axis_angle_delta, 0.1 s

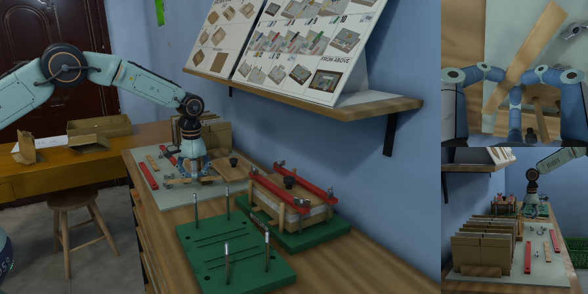R 590 174 55, 0 0 -100, 7 100 0, 22, tips 0 -22 133, 14 10 132, -14 10 132. Base. Camera 527 -760 513, 15 93 -35, 98 -18 -4

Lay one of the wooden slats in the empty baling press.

position: 0.0 0.0 4.8; rotation: -0.26 0.97 0.05 0.1; gripper: 0.6; thumb: 0.0 0.5 -0.3; index: -0.3 -0.3 -0.3; middle: 0.3 -0.3 -0.3
